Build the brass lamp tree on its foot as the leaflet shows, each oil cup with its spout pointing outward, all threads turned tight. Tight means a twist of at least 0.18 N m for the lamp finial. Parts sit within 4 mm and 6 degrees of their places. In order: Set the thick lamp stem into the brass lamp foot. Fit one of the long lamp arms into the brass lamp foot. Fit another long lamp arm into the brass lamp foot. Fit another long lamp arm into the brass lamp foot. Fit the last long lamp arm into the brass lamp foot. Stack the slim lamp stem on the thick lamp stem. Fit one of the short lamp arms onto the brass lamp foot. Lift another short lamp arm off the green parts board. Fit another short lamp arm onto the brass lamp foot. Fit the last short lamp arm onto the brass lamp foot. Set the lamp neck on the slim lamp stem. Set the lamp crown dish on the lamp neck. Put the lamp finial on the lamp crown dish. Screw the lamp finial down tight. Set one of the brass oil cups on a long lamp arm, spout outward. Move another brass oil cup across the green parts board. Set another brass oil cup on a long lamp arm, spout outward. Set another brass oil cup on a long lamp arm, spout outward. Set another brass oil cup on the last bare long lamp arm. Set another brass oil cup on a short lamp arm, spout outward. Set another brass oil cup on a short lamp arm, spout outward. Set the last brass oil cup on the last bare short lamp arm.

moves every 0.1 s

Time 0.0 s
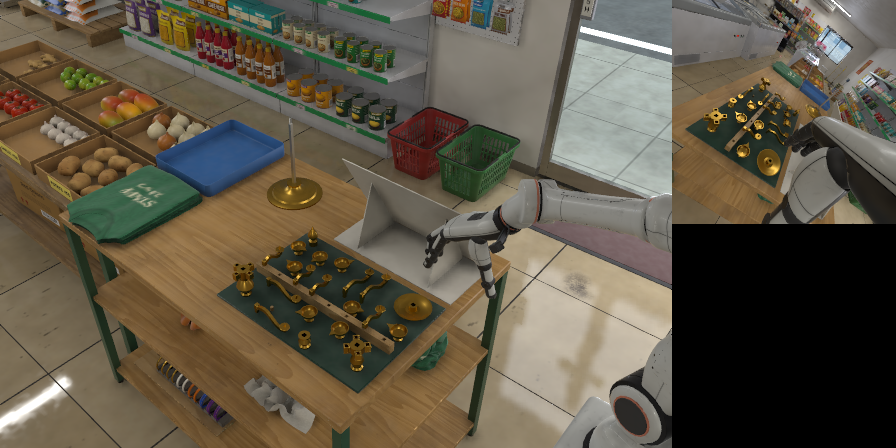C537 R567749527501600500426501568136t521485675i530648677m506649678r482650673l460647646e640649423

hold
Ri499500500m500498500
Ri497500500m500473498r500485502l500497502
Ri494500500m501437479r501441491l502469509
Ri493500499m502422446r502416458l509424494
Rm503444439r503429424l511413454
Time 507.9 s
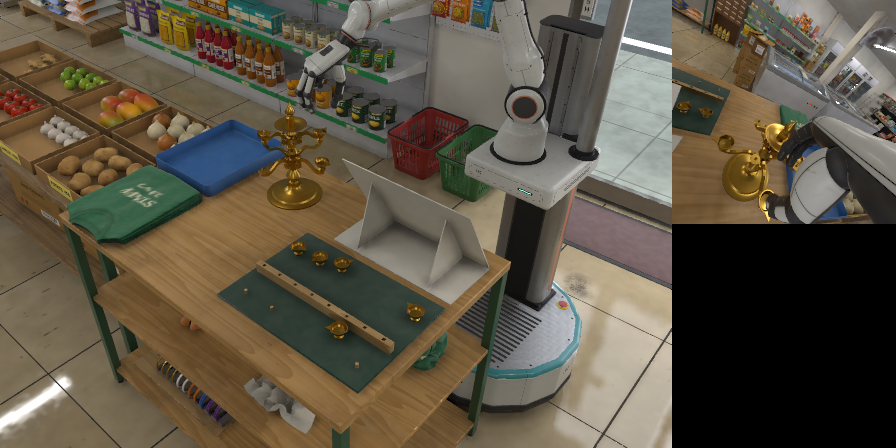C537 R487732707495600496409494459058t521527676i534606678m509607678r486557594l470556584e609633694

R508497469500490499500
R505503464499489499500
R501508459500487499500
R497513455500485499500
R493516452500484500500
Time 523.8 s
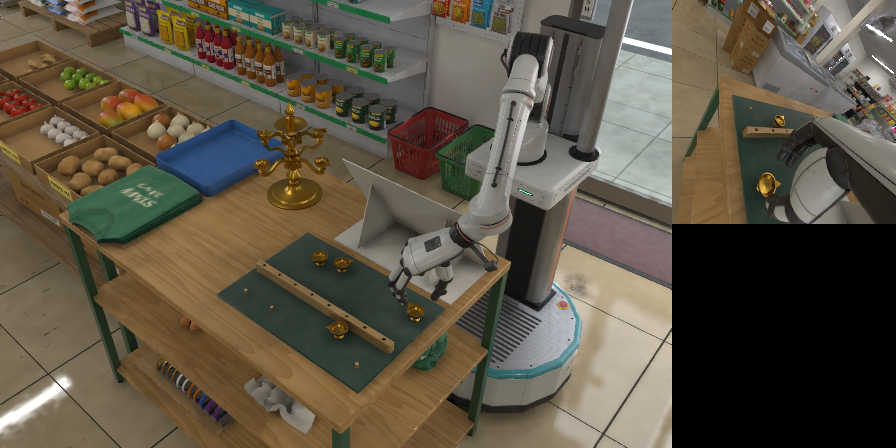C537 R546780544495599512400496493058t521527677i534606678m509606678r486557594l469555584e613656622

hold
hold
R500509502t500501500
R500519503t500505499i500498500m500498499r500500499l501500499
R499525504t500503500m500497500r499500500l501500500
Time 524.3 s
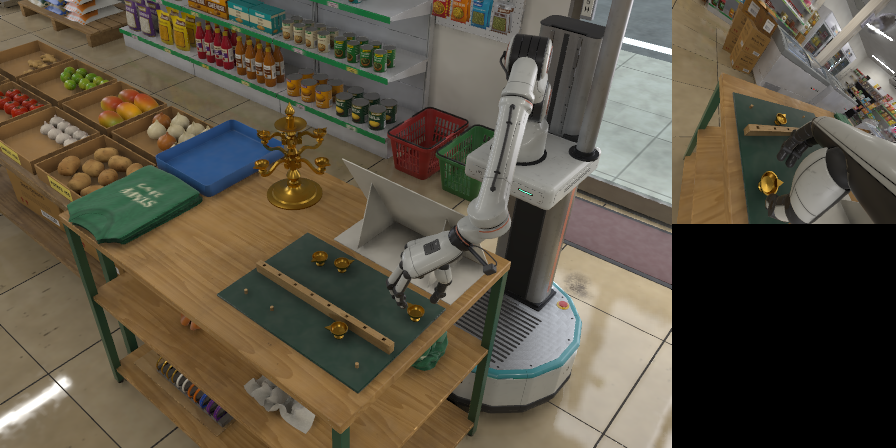C537 R546784544495599512400496493056t521528677i534606678m509606678r486557594l470555584e613658621

R499524504i500499500m500499500
R499518504t500505500i500498500m500497500r500501498l500501498
R500513504t500501500i500499500m500499500r501500500l500500501
R500506502t500505499i500497500m500497499r500500498l500500499
Rt500503500i500496500m500496500r500500501l500500502
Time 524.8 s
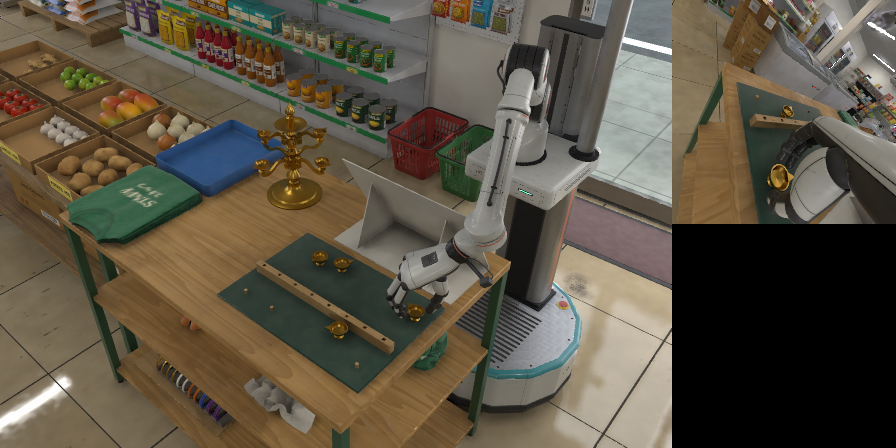C537 R546794545495599512400496493049t521533676i534603678m509603678r486557593l470555584e611662618

Ri500496500m500496500
Rt500502500i500496500m500496500
Rt500503500i500496500m500496500
Rt500503500i500496500m500496500
Rt500503500i500496500m500501500
Rt500499500i499500500m499500500
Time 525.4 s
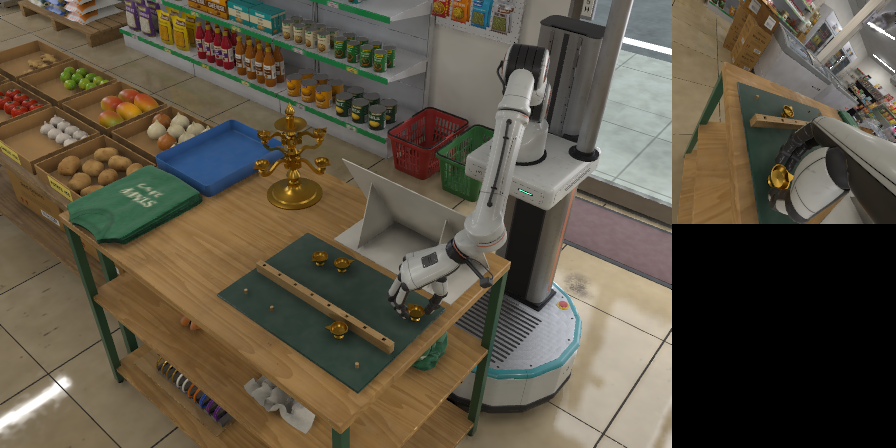C537 R546794545495599512400496493038t522537677i534596678m509598678r486557594l469556585e611662618

Rt500503499i500499499m500498499r500500499l501500499
Rt500507498i499497499m500496499r500500496l501500496
Rt500506499
Rt500506499r500500496l501501496
Rt501506499m500496499r500500496l501501496
Rt501507498r500500496
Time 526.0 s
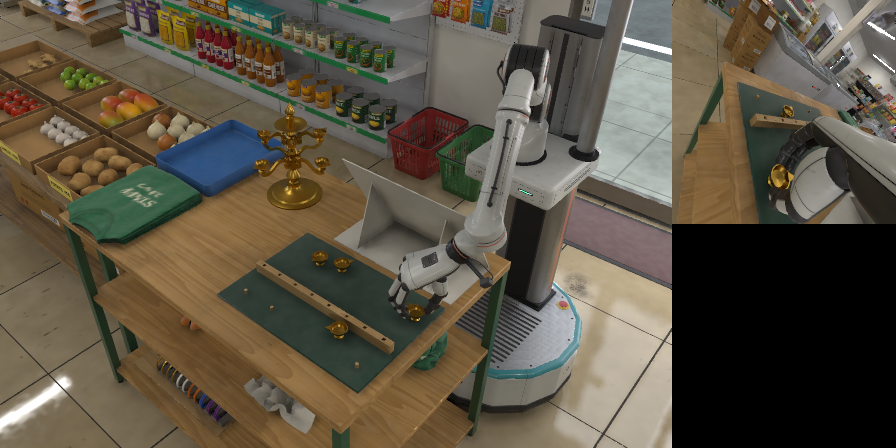C537 R546794545495599512400496493037t521538676i533596678m509596677r486557588l470557580e611662618

R499498502i500496499r500501496l500501497
R499490502r500501496l500501497
R499480502t500507499r500501496l500501497
R498470504
R494466508r499501497l500501497
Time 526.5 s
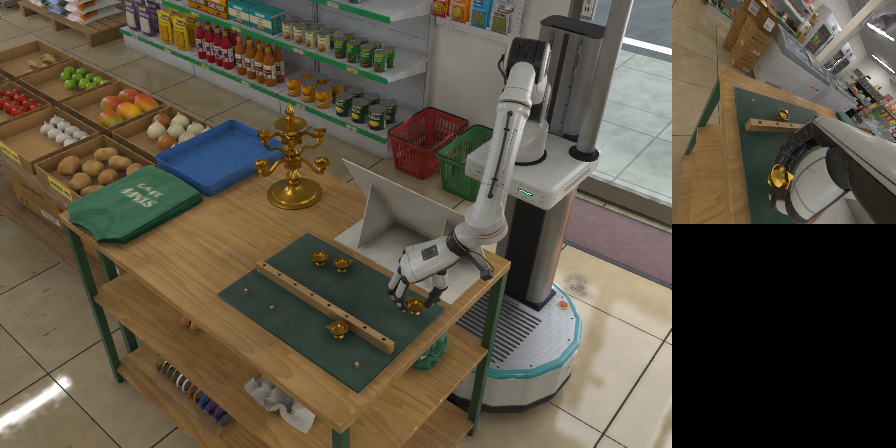C537 R545787546495599512400496493036t521538676i534596678m509596677r486558582l470558575e612658621

R487466514500499500500
R481471521500497499500
R473475530500496499500r500502499
R467480537500495500500
R462481542500492500500
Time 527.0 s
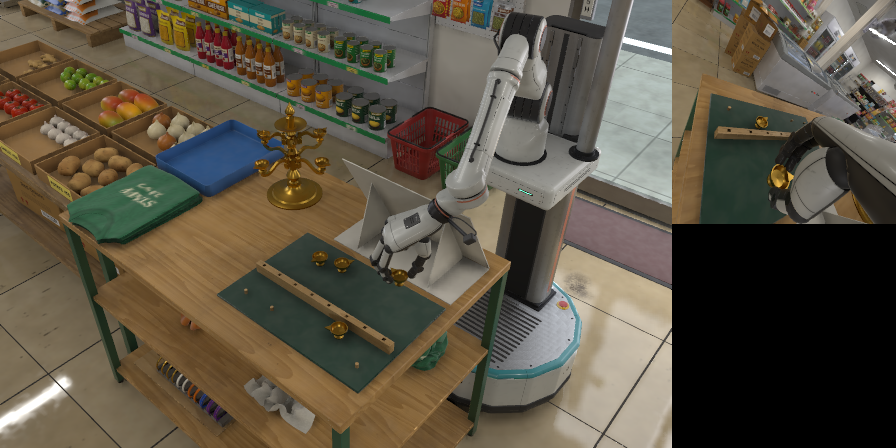C537 R533772559495599512401496487036t521538676i534596678m509596677r486560580l469559573e610648634

R460481544500490500500
R460480545499490500500
R460481544499490500500
R460480545500489500500
R462481544500489500500
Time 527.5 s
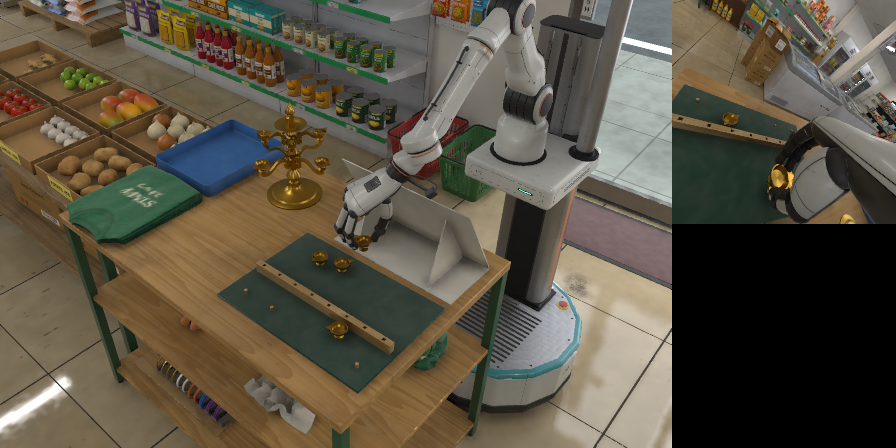C537 R511763583494599510406498467036t521538676i534596678m509596677r486560580l469559573e606639652

R467482541499491500500
R473484535499492500500
R475485532500493501500
R477487530500493501500
R479488529500494501500
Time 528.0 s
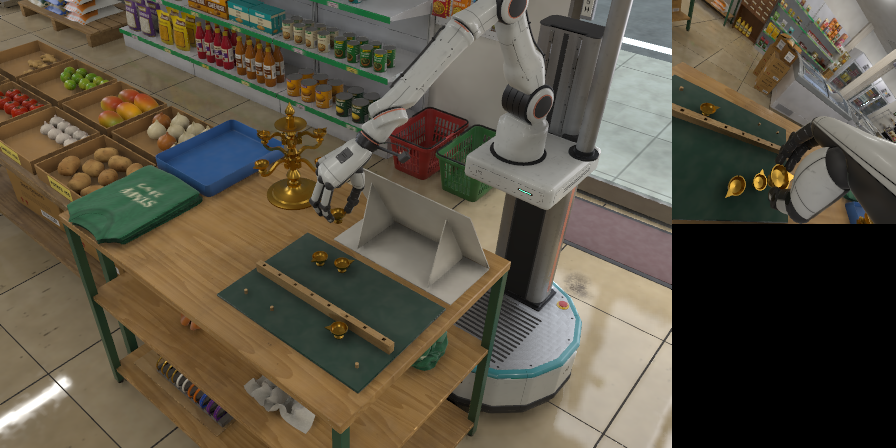C537 R496755602493599508412498453036t521538676i534596678m509596677r486560580l469559573e603637662

R480488528500494500500
R481487528500493500500
R480487529500493500500
R480487531500493500500
R480487532500493500500
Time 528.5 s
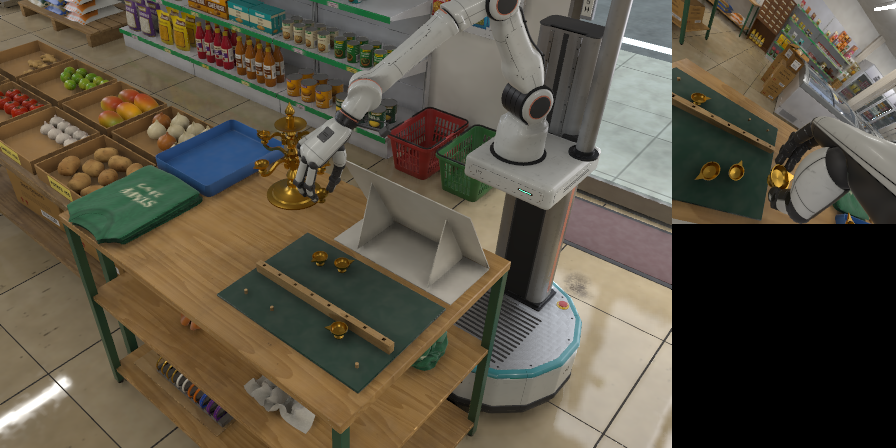C537 R485749617492599508419498442036t521538676i534596678m509596677r486560580l469559573e600637669

R476485539500491500500
R472483545500490500500
R470482549500489500500t502507499i500497500r499501499
R470481551500489500500
R471481551500489500500
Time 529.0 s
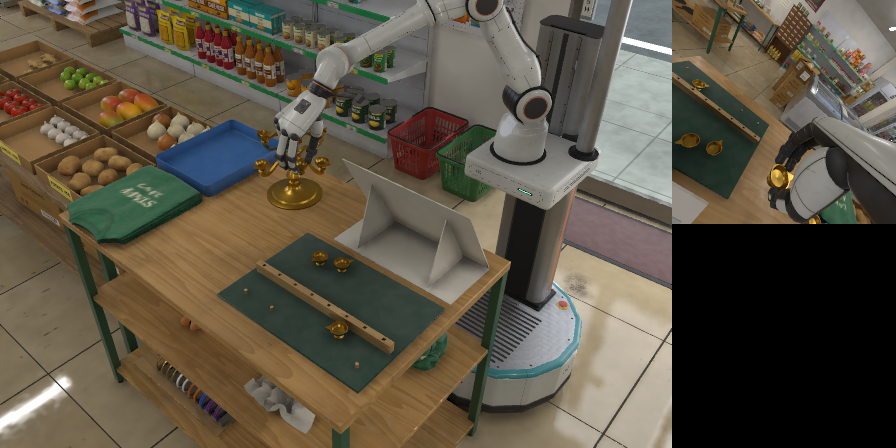C537 R470740641491599506431499427036t522538676i534596678m509596677r486561580l469559572e591641677

R471480552500488500500t500508499i499495499m500496499
R472481552500489499500
R472481552500490499500
R473482549501491500500
R475483545501493500500
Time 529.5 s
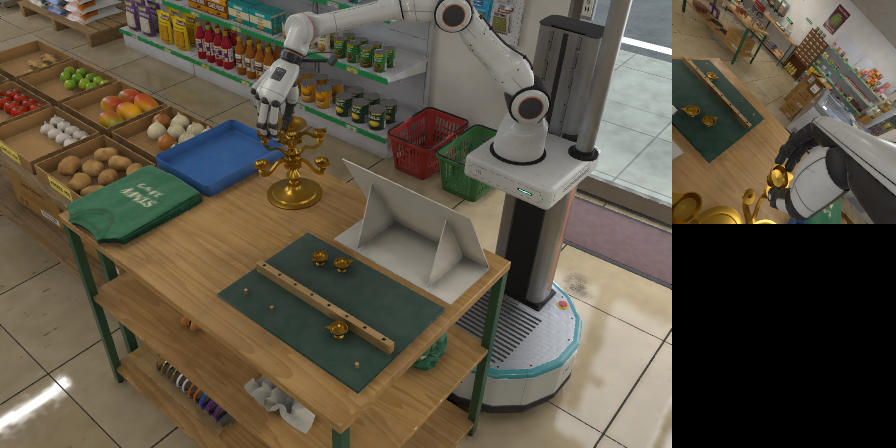C537 R454730669491600504448499415036t522538677i534596678m509596678r485561579l469559572e575653688

R479486539500495500500
R482490534500496500500
R484493530501497500500
R486501527
R488510522500499500500
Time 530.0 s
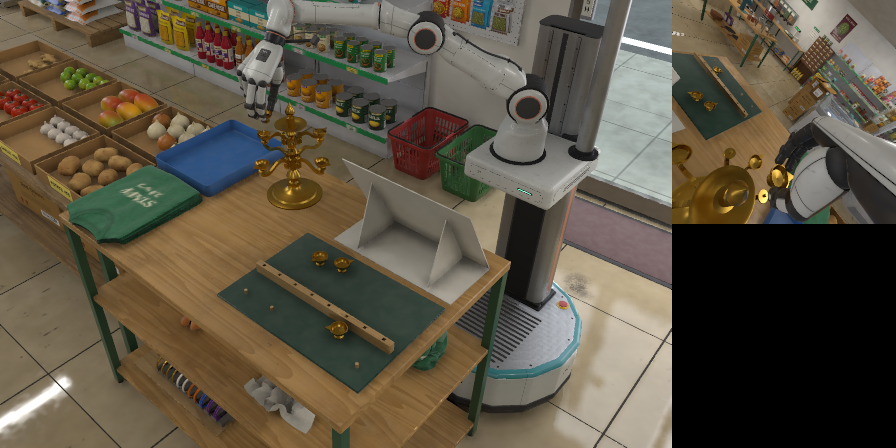C537 R443726688491600504454499411036t522538677i534596678m509596678r485561579l469559572e561673698

R493516514
R498519506
R501511500
hold
hold
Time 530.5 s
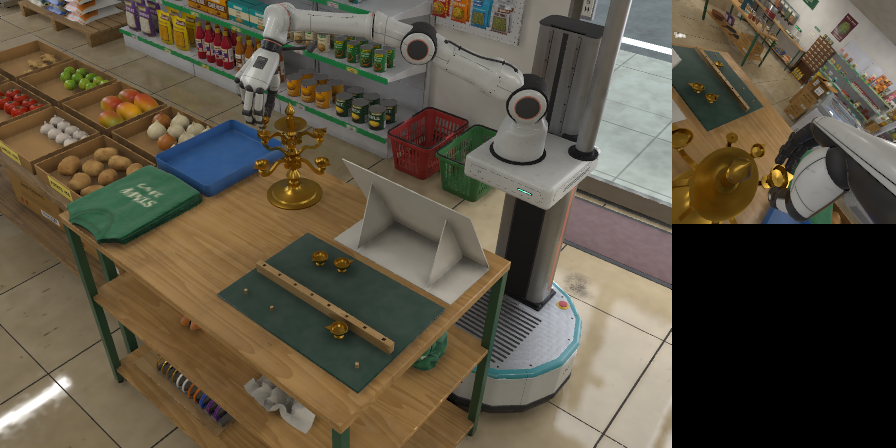C537 R441734692492600503455499411036t522538677i534596678m509596678r485561579l469559572e558680700

hold
hold
R502498499
R503498498
hold
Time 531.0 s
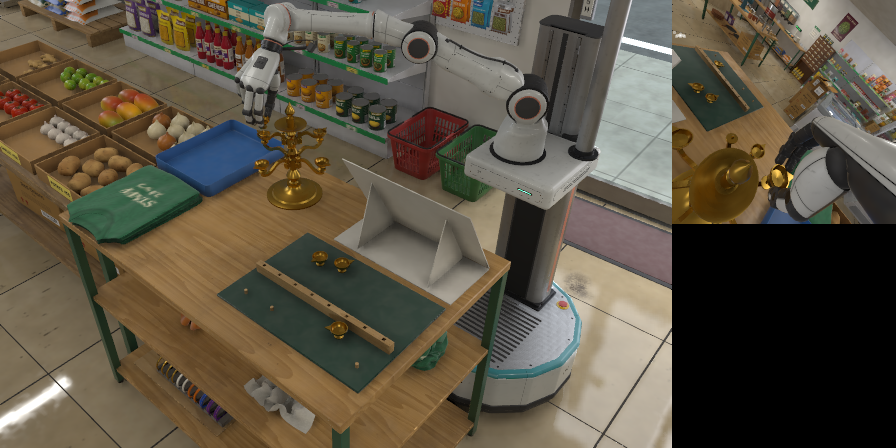C537 R441733692491600504455499411036t522538677i534596678m509596678r485561579l469559572e558679700

hold
hold
R502500500
R501501500501500501500
R500502500
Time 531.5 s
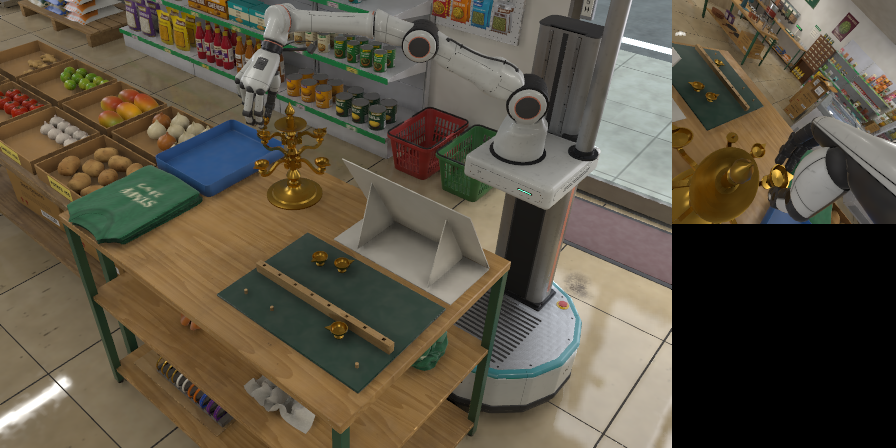C537 R441734692491599504455500411036t522538677i534596678m509596678r485561579l469559572e559678699

R501503499
R502504500
R502503500
R502503500
R502503500
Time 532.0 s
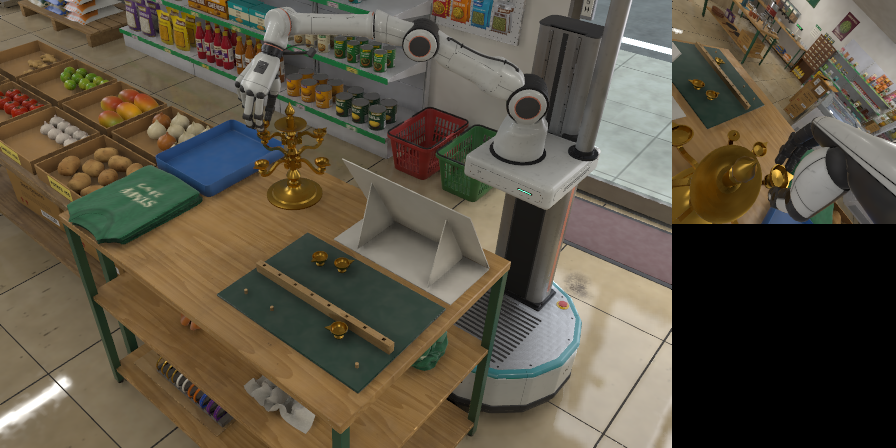C537 R441737691491599505455500411036t522538677i534596678m509596678r485561579l469559572e559677699

R502503500
R502502500
R502502500
R501501500
R501500500
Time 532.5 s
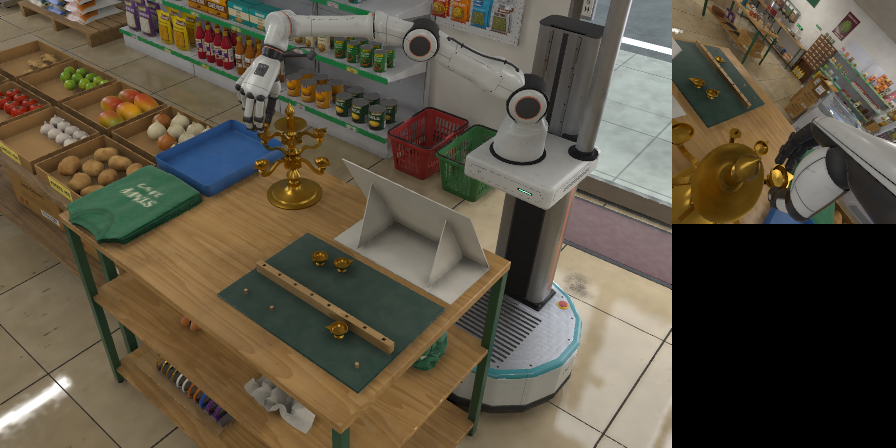C537 R441739691491599505455500411036t522538677i534596678m509596677r485561579l469559572e559677699

R502500500
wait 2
Rt501505499i500497500m500498500
Rt500501500i500499500m500499500
Rt500499500i500501500m500501500
Rt500498500i500502500m500502500
Rt500498500i500502500m500503500
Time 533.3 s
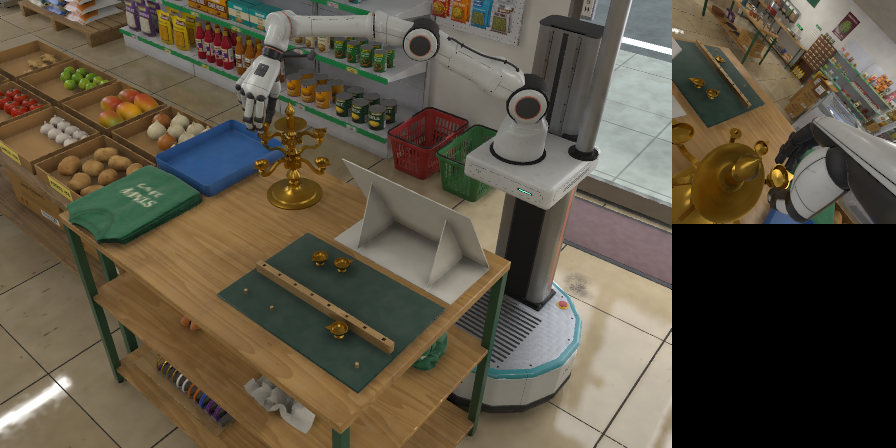C537 R441739691491599505455500411040t521536677i534597678m509597678r485561579l469559572e559677699

Rt500497500i500503500m500503500
Rt500493500i500506500m500506500r500498503l501498503
Rm500504500r500499505l501496504
Rt500496500m500503500r501496507l501498507
Rr500498508l500499505
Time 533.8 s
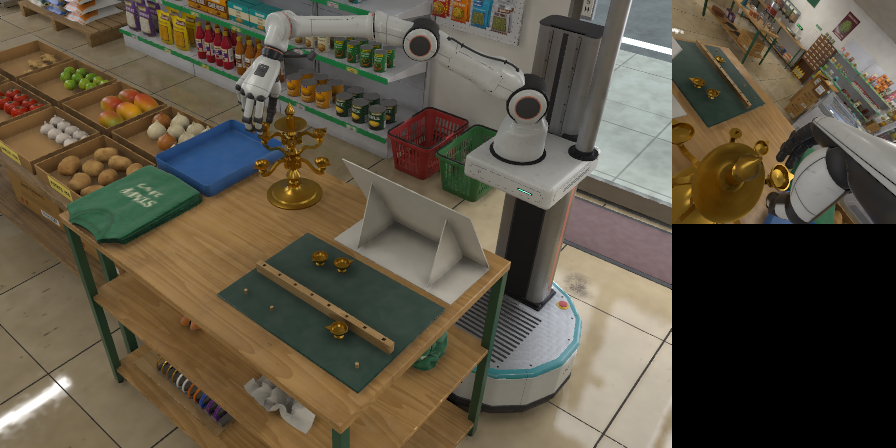C537 R441739691491599505455500411052t521530677i534604678m509603678r486558586l469556578e559677699

R501494500i499500500r500499506l501500503
R501483500r500500506l500500502
R503473499r500500503l501500502
R505469495r500500503l500500502
R506472488500499500500t500499500i500501500m500501500l501500502
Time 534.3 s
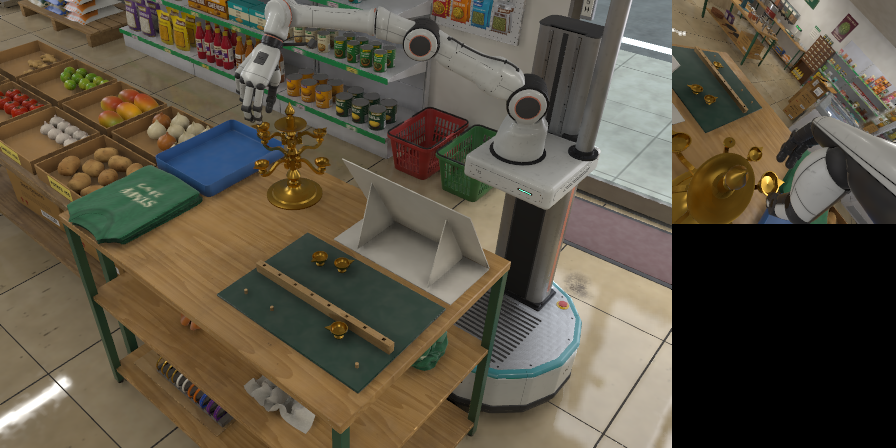C537 R442728690490599504455500411053t521529677i533604678m509603678r486557593l469556582e559677699

R509483479l500500503
R513495470500498500500
R518505460500497500500
R521512450500495500500
R522515446500493500500l501500500
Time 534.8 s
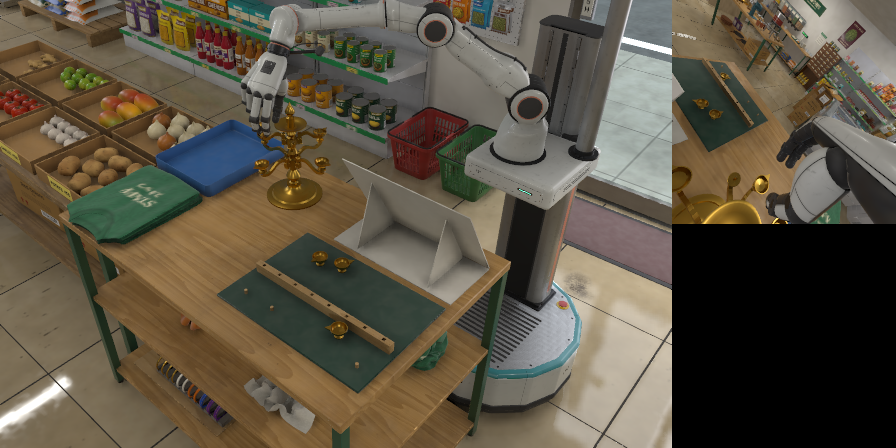C537 R449730669490599504461500408054t521529677i533604678m509604678r486557594l469556585e566663691

R523515444500492500500
R523515444499491500500
R524515444499491501500
R523516445499491501500
R523515444499490500500
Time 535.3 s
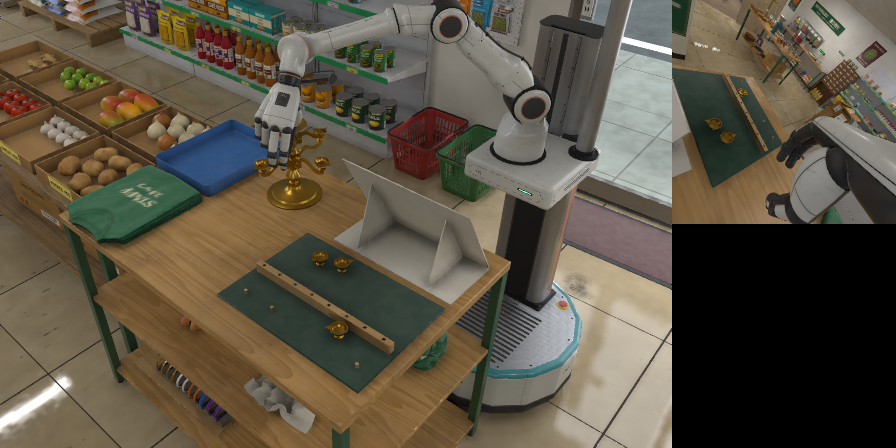C537 R461739638489599502477500403054t521529677i533605678m509604678r486557594l470556584e572656679

R523515445499490500500
R523516445499491500500
R523515445499491500500
R522515446499491500500
R522516445499491500500
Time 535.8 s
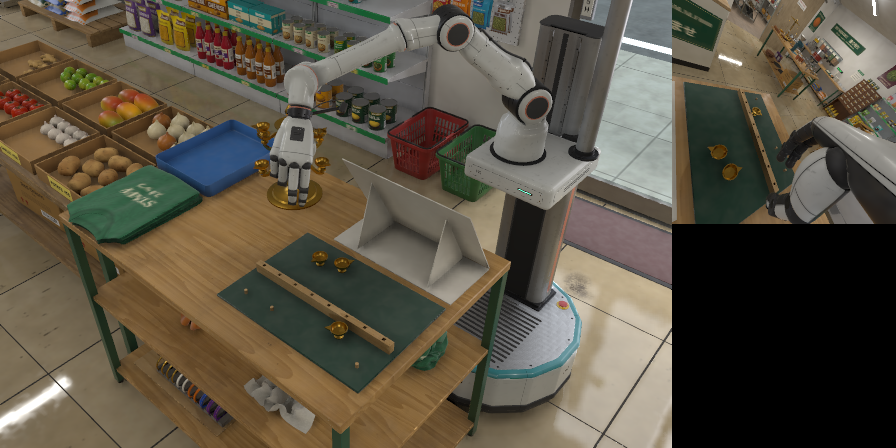C537 R472748608489599500494500400054t521529677i533605678m509604678r486557594l470556584e573657667

R522516445499490500500
R523515444499490500500
R523515444498491500500
R523516444498491500500
R522516445499491501500
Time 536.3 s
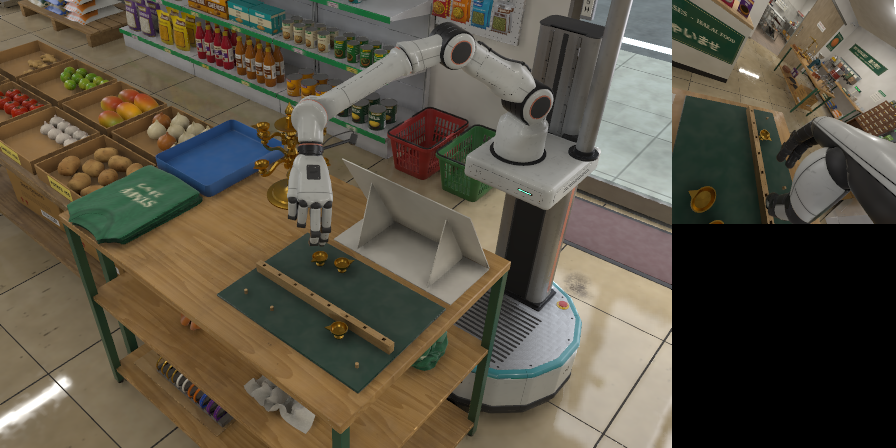C537 R484757577490599498512499401054t521529677i533605678m509604678r486557594l470556584e572663654

R521515445499490501500
R522515444498491500500
R521516446498492500500
R521517446498493500500
R519517451499495501500
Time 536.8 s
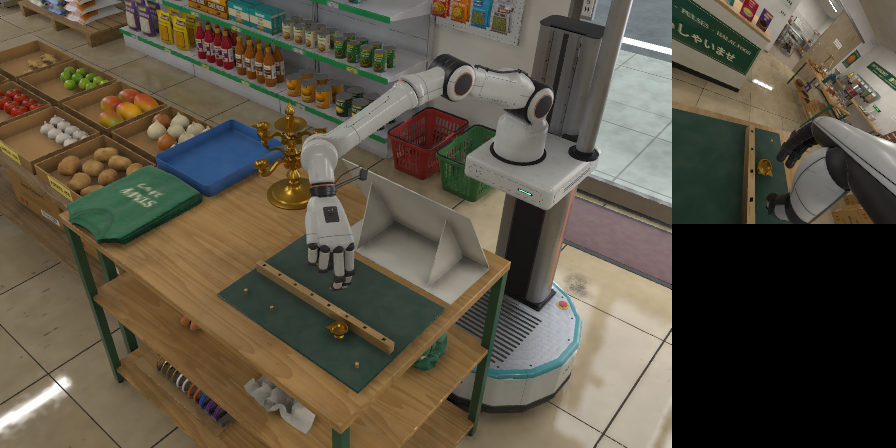C537 R495767546490599496527499404054t521529677i533605678m509604678r486557594l470556584e571678638

R515519460499496501500
R510523470
R505527480498499500500
R500524489
R498518496
